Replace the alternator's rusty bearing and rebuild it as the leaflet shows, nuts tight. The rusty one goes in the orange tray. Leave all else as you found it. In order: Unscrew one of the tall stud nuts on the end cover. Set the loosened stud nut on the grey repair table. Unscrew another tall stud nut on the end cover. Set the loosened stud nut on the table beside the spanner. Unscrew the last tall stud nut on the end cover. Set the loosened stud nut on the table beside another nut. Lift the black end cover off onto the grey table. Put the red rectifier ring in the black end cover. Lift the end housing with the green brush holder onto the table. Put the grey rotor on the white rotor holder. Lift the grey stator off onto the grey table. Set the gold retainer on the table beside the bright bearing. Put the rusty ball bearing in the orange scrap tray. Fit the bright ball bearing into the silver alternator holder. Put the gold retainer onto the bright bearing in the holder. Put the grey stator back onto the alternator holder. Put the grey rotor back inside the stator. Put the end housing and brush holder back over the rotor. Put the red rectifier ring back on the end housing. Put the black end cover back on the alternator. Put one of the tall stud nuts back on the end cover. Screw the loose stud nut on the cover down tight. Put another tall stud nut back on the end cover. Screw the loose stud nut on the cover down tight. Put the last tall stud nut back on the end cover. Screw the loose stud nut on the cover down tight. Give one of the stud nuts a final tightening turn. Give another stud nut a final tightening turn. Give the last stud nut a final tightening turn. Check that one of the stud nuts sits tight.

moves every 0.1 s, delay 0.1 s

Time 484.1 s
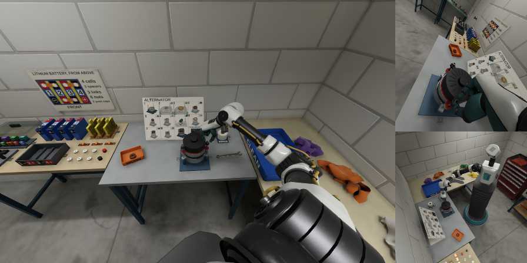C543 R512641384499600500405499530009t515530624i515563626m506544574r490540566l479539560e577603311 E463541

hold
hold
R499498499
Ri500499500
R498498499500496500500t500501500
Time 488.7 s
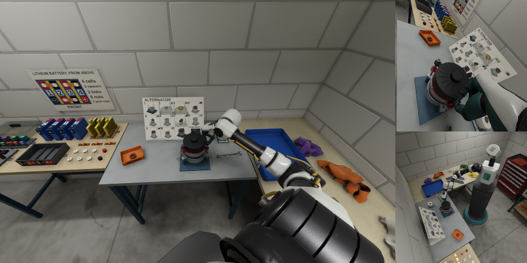C543 R512642385499600500431499572001t514535624i516556625m506545563r490543556l478541551e579608305 E463541

R500498499500505499500
R500498499500505499500
R500498499500505500500
R500498499500505500500
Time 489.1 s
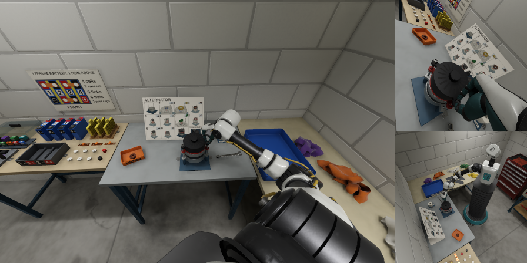C543 R512642384499600500436500577001t514535624i516556625m506545563r490543556l478541551e578609305 E463541

R500498499500499500500
hold
hold
hold
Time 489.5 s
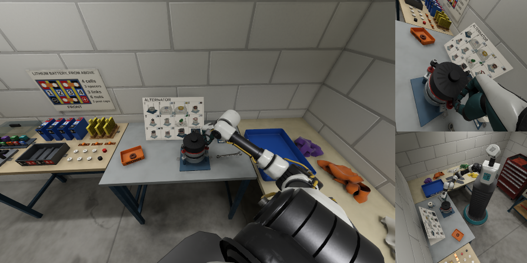C543 R512642384499600500436500577001t514535624i516556625m506545563r490543556l478541551e578609305 E463541

hold
R500498499500504500500
R500498499500508500500
R500498498500511499500
R500498499500512499500
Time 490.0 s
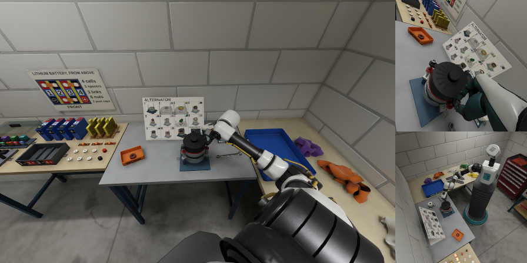C543 R513642384499600500442500581001t514535624i516556625m506545563r490543556l478541551e577611304 E463541

R500498499500510500500
R500498499500507500500t509527488i505475488
R500498499500505500500
R500498499500505500500
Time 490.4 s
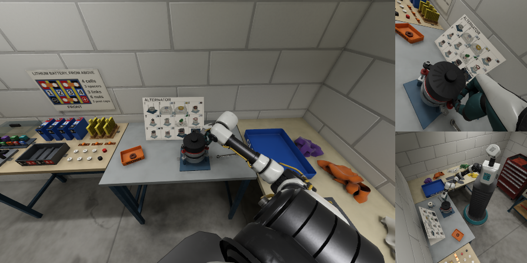C543 R513642385499600500452500588001t514535624i516556625m506545563r490543556l478541551e574614303 E463541

R499498499500499500500
hold
hold
hold
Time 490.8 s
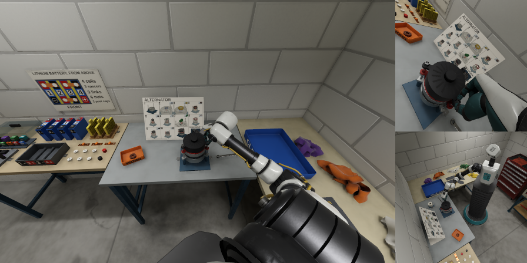C543 R512642385499600500451500587001t514535624i516556625m506545563r490543556l478541551e574614303 E463541

hold
Rt506519493i503482492
Rt502506498i501495498
Rt500499500i500501500
Rt500497500i500503500
Rt501496500i500504500
Rt501497500
Ri499503500m500500501r500500501l500500501
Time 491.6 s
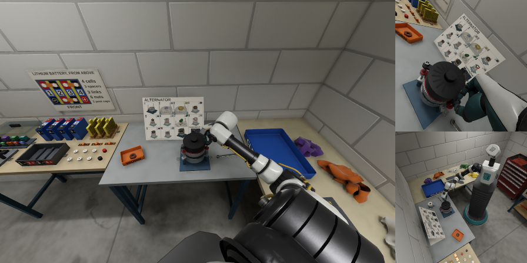C543 R512642385499600500452500587007t514531624i516560625m506545563r490543556l478541551e574614303 E463541

Rm500498504r500499502l500499503
R499497499t500501500m500497506r500498506l501497504
R499489499m500500505r500499504l501498505
R498480501m500500504l500499503
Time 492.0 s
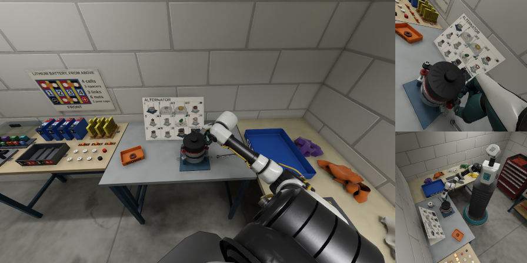C543 R512641384499600499452500588008t515530624i515563625m506543567r490541560l479539554e574613304 E463541

R492474509500497500500r500500502l500500502
R484474519500495500500m500500502l500500502
R475481531500493499500m500500502r500500502
R468490538501491499500m500500502r500500502l501500502
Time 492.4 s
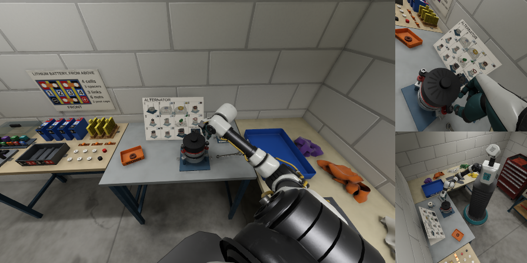C543 R508632390499600500448500585007t515531624i515563625m506543570r490541563l478539557e562615311 E463541

R465499541501490499500m500500502r500500502
R467507538501490499500m500500502r500500502
R476516528501492499500m500500502l500500501
R485522518501495500500m500501502r500499501
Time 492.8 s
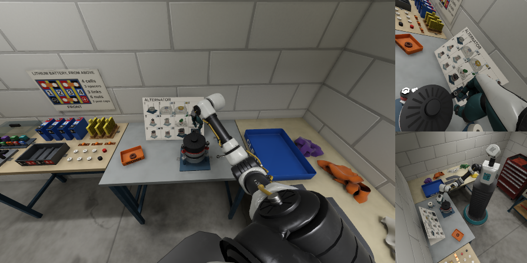C543 R496633405500600499437501577007t515531624i515563625m507543573r490541565l479539559e537614319 E463541

R494522508501498500500
R499518502
R500510499
hold
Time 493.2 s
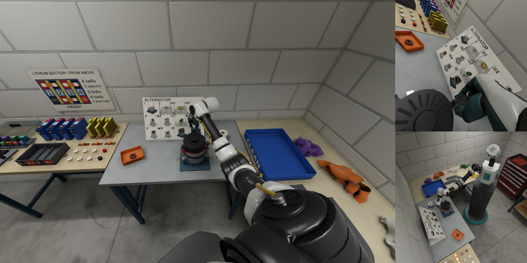C543 R493641409500600500434500575008t515531624i515563625m507544575r490540566l479539560e534614319 E463541

hold
R500498498i500499500
R500498498500501500500t500504500i500495500
R501497497
R501497497500501500500i501495500
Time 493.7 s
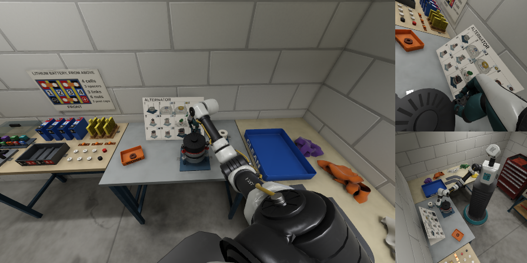C543 R493642409500600500435500576005t515532624i515560626m507544575r490540566l479539560e534614319 E463541

R500498498t501498500i501494500
Rt501508497i502489496m500500499r500500499l500500499
Rt502519493i503480491m500500497r500500497l501500497
Rt503528489i505473486
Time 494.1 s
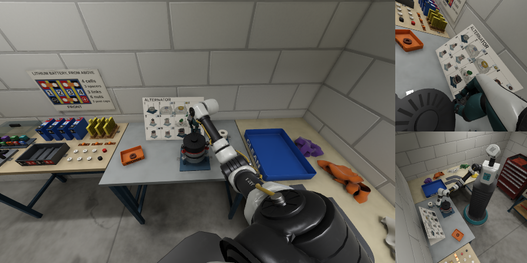C543 R493642409500600500435500576002t515534624i516557626m507544574r490540565l479539559e534615319 E463541

R501497498500502500500t503526489i505475487m500500497r500500497l501501497
R501497498500506500500m500500497r500500497l501501497
R500497498501510500500i505474487m500500497r500500497
R500497498501511500500m500500497r500500497l500500498
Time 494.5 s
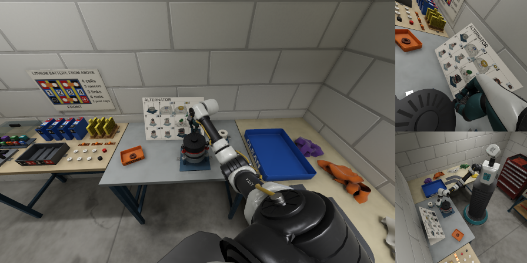C543 R493642409500600500440500580000t514535623i516557625m507544570r490540561l479540555e534616317 E463541

R500497498500512500500
R500497499500514500500t505525490m500500497r500501497l500500498
R501497499500515499500
R501497498500515499500m500500497l500501498
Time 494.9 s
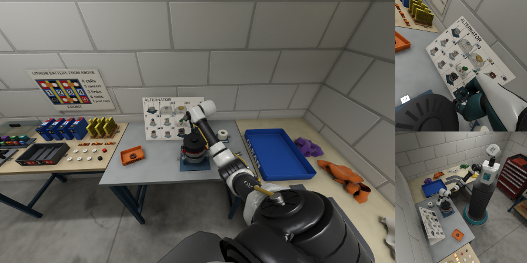C543 R493642409500600500455500589000t513535623i516557625m507544567r491541558l479540553e531618316 E463541

R501497498500515500500
R501497498500516500500t506525489i504475487m500500497r499501499l500501499
R501498498500517500500
R500498498500499500500
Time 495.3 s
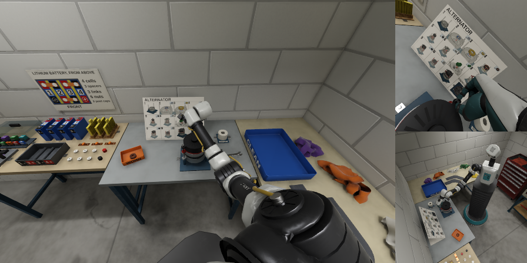C543 R494642409500600500475500597000t513535623i517557625m507544564r490541557l479541551e527619314 E463541

Rt507525490i503475488m500501499r500502499l500501500
hold
hold
hold
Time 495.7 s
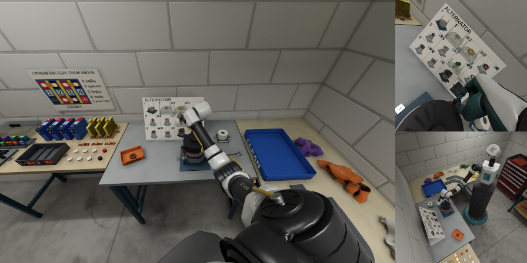C543 R493642409500600500472500596000t513536623i517557625m507545562r490543556l478542551e528619314 E463541

R500497499500503500500
R500497499500508500500t508525489
R500497499500511500500
R500497499501511500500
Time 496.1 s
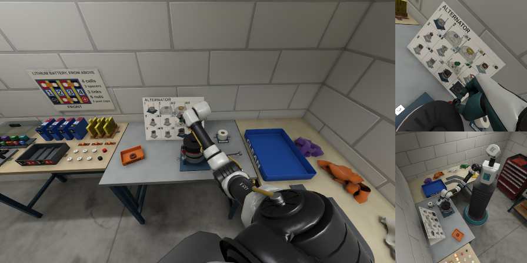C543 R493642409500600500478500598001t513535624i517557625m507545562r490543556l478542551e526619314 E463541

R500497498501509500500
R500497498500507500500
R500497499500506500500
R500497499500505500500
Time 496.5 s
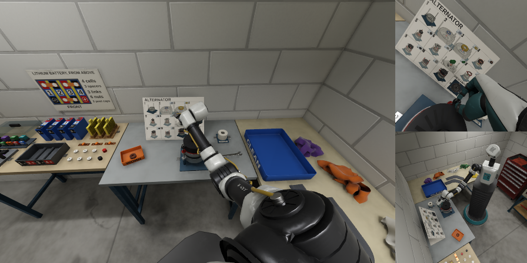C543 R494642409499600500490500600001t513535624i517557625m507545562r490543556l478542551e524619314 E463541

R500497498500505499500
R500497498500506499500
R500497498500509500500
R500497498500512500500t509526489
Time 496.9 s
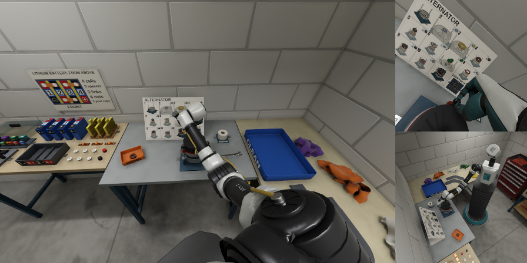C543 R494642409500600500498500600001t513535624i517557625m507545562r490543556l478542551e522619313 E463541

R500498498500497500500
hold
hold
hold
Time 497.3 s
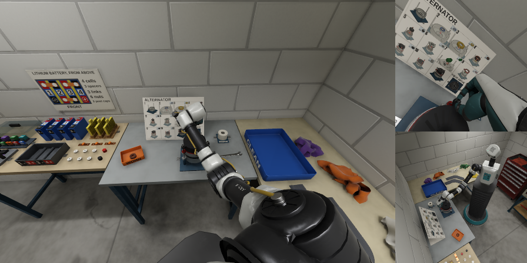C543 R494642409500600500497500600001t514535624i517557625m507545562r490543556l478542551e523619313 E463541

hold
R499497498500504500500
R500497498500508500500
R500497498500511500500
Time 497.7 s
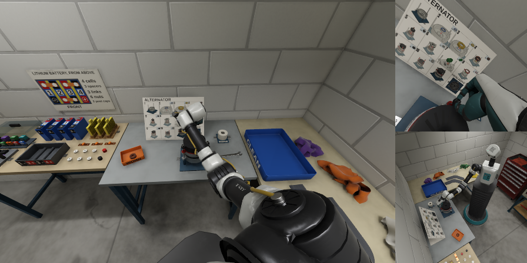C543 R493642409500600500500500600001t514535624i517557625m507545562r490543556l478542551e521619313 E463541

R500497498500513500500t509526488i504476488
R500497498500514500500
R500497498500514499500
R500497498500515499500
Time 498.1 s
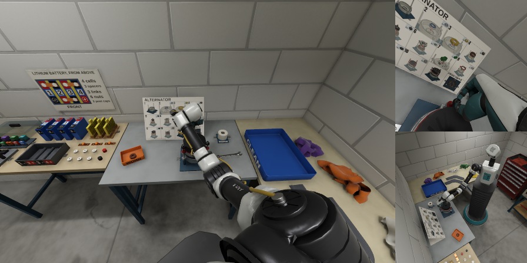C543 R494642409499600500518500598001t514535623i517557625m507545562r490543556l478542551e517618313 E463541

R500497499501515500500
R500497498501512500500
R500497498500508500500
R500498498500497500500t512526488i504476489
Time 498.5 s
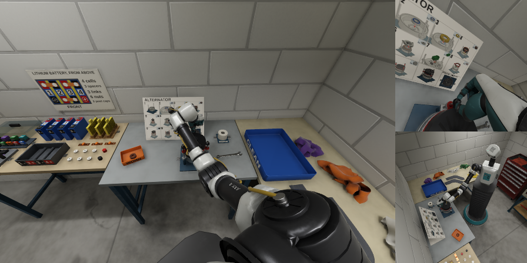C543 R494642409500600500535500594001t513535623i517557625m507545562r490543556l478542551e514617313 E463541

hold
hold
hold
hold
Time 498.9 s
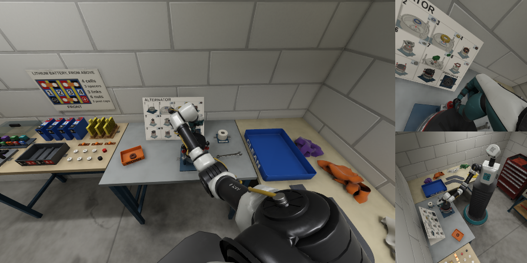C543 R493642409499600500531500595001t514535623i516557625m507545562r490543556l478542551e515617313 E463541

Rt506515495i502486495
Rt501501500i500499500
Rt500498500i500502500
Rt501496500i500504500
hold
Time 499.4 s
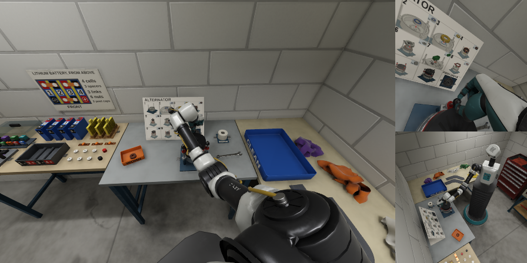C543 R494642409500600500531500595005t513533624i516560626m507545562r490543556l478542551e515617313 E463541

R500498499
R500493499500499500500m500500502r500499502l500499501
R500484498500498500500m500499505r500497503l501498503
R502476495500495500500t501499501i500501500m500497506r500498507l501497504
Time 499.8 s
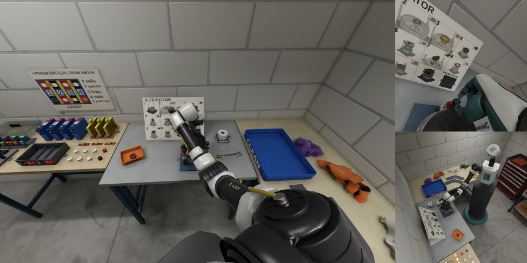C543 R494640409500600500530500595007t514531623i516562626m507545564r490542558l478541552e515617314 E463541

R507475489500489500500i499501500m499500505r500500505l501499505
R512479483500483500500m500500503r500500503
R515485480500480500500m500500502r500500502l500500502
R515489480500480500500m500500502r500500502l500500502
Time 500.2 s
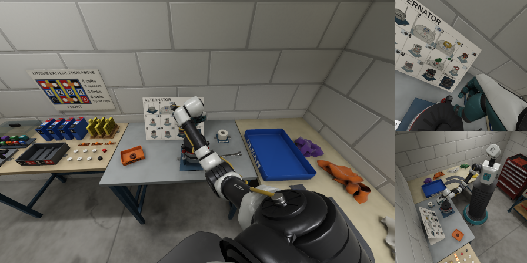C543 R498632404500600500510500599008t515530624i515563626m507543569r490541563l479539557e524620313 E463541

R514493481500480500500m500500502r500500502
R513496482500480500500m500500502r500500502l500500502
R513497482500479500500m500500502
R513498482499480500500m500500502r500499501
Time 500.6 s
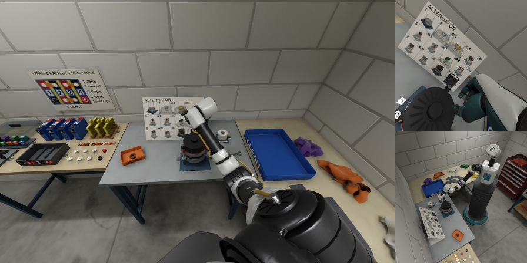C543 R503630397500600501482500598008t515530624i515563626m507543572r490541565l478539559e542621311 E463541

R513500481499480500500m499500502
R513502481500480500500
R514504480500479500500m500500501
R513508481500480500500
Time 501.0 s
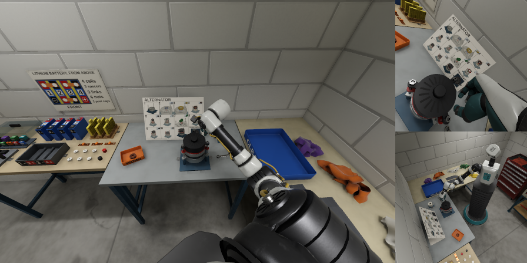C543 R509632389501600500455500589008t515530624i515563626m506543574r490540566l478539560e564616309 E463541

R512515483500482501500
R508520487499486501500
R504520493
R500516498500497500500
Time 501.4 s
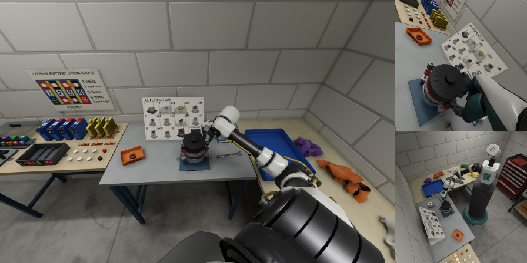C543 R512639384500600500438500579008t515530624i515563626m507543574r490540566l478539560e578608306 E463541

hold
R499502500
hold
hold
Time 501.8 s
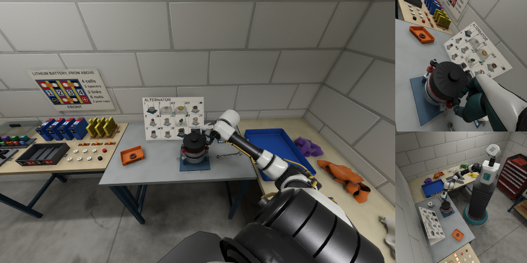C543 R513642384500600500437500578008t515530624i515563626m507543574r490540566l478539560e577610305 E463541

hold
R499498499
hold
R498498500
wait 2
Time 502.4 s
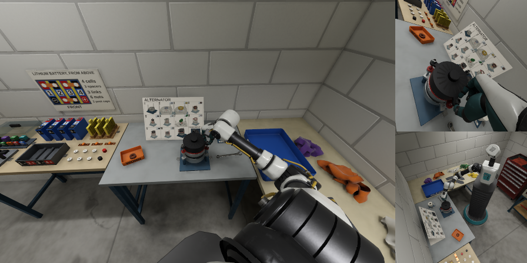C543 R512642385500600500438500578008t515530624i515563626m507543574r490540566l478539560e577610305 E463541

hold
R499498499500499500500t501505500i501494500
R499498499500498500500
Rt500505500i501494500
Rt500500499i501494500
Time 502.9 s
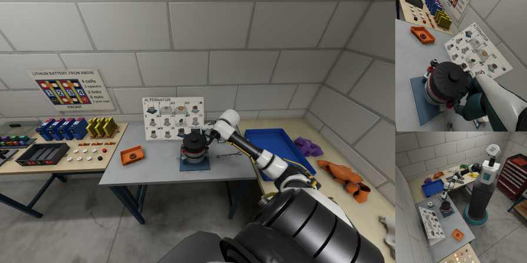C543 R512641385500600500436500577003t515533625i516559626m507543574r490540566l478539560e577610305 E463541

Rt501510497i502489497m500500499r500500499l501500499
Rt502521492i503480491m500500497r500500497l501500497
Rt503529488i505473485
Ri505474486m500500497r500500497l501500497
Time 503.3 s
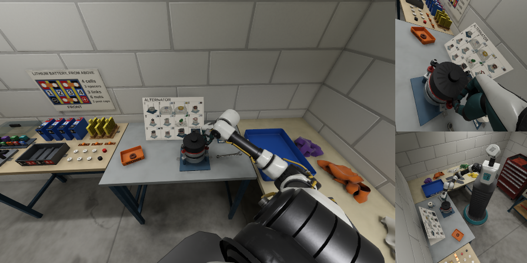C543 R512642385500600500436500577000t515534624i516556625m507543571r490540563l479539557e577610305 E463541

Ri505474487m500500497r500500497l501500498
R499499499500504500500t504528488m500500497l500500498
R499499499500508500500m500500497r500500497l500500498
R499499499500510500500
R499499499500512500500m500500497r500501497l500501498
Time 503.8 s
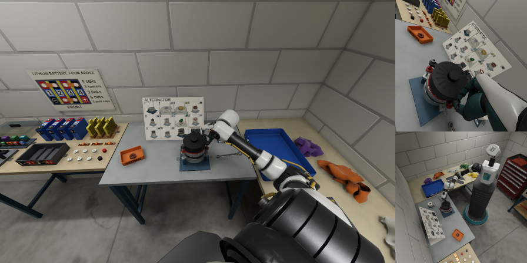C543 R512642385500600500442500581000t514535624i517556625m507543568r491540560l479539554e575612304 E463541

R500499499500513500500
R500499499500514500500m500500497l500501498
R500499499500515499500t507528488m500501498r499501498
R500499499500515499500
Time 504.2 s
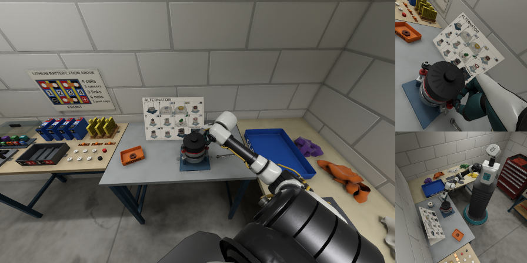C543 R513642385500600500458500591000t512535624i517556625m507544564r491541557l479540552e571617302 E463541

R500499499500512500500
R500499499500497500500t509528488m500501499r500502499l500501499
hold
hold
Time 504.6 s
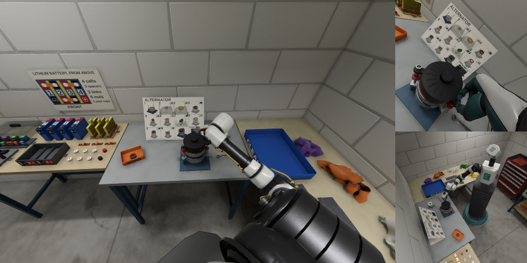C543 R513642385500600500464500593000t512535624i517556625m507545563r490542556l478541551e570618302 E463541

hold
R499498499t510528488
R499498499500501500500
R499499499500504500500
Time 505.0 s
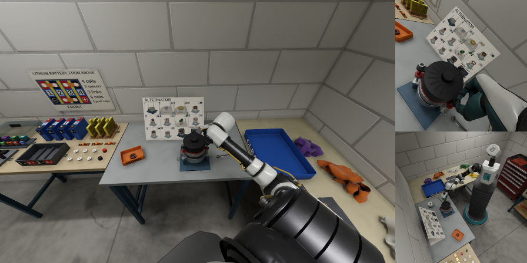C543 R513642385500600500463500593001t512535624i517556625m507545563r490543556l478541551e570618302 E463541

R500499499500508500500
R500499499500511500500
R499499499500512500500t511528488
R500499499500514499500
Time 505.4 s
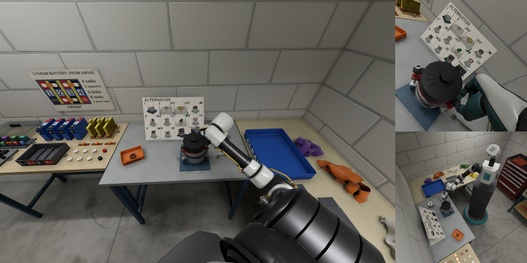C543 R513642385500600499473500596001t512535624i517556625m507545563r490543556l478541551e565621301 E463541

R499498499500496500500
Rt513528488
R500498499
hold
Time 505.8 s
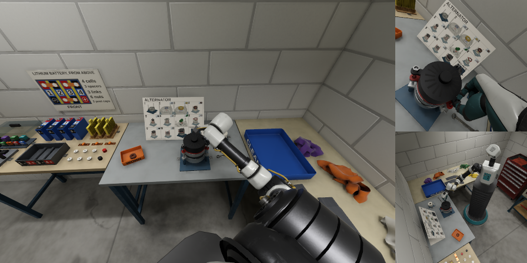C543 R513642385500600499472501596001t513535624i517556625m507545563r490543556l478541551e566620301 E463541

hold
Rt507516495i501485494
Rt501502500i500499500
Rt500498500i500502500
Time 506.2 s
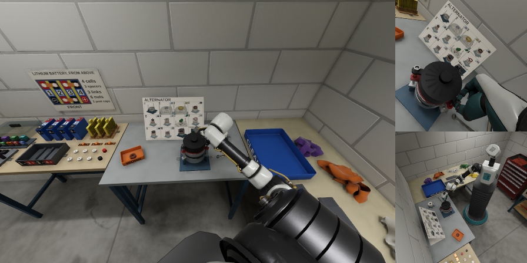C543 R512642385499600499472500596002t512534624i516557626m507545563r490543556l478541551e566620301 E463541

Rt501496500i501504500
Rt501496500i500504500
hold
Rt501499500m500499502r500499502l500499501
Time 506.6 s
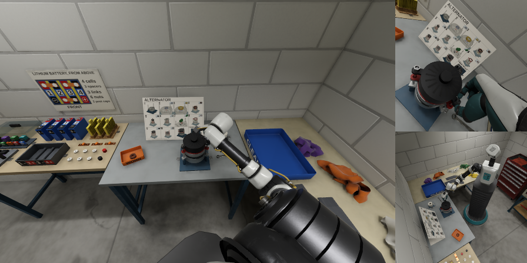C543 R512642385499600499472500596008t513530624i517561626m507545563r490543556l478541551e566620301 E463541

Ri499501500m500499506r500498504l500499503
R499495499t502500500i499501500m500498507l501498506
R499486499m500500505r500499506
R498475496t501491500i499511499m499501504l500500502
